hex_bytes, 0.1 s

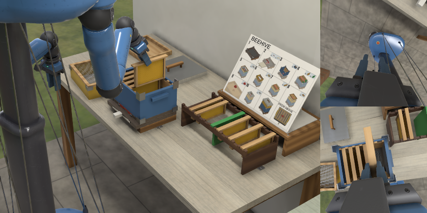R -53 1063 2008, 38 89 26, 57 0 -82, 19. L -454 1144 1926, 0 100 1, 77 1 -64, 32. Base. Camera 1381, 0 54 84, 100 -1 0

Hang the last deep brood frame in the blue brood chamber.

7A680089E7FC80E7FEFFF800800800800800800A96800800800
